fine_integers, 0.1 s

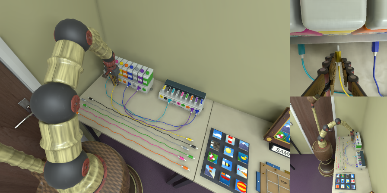R 642 264 876, 9 0 -100, 0 -100 0, 13. Base. Camera 60 -253 1708, 54 25 -80, 44 -90 2
64241,26360,87554,-31379,-56,-1468,1310,0,0,0

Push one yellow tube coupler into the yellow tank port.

64548,26356,87703,-31393,84,-1453,22,12,-3,-1
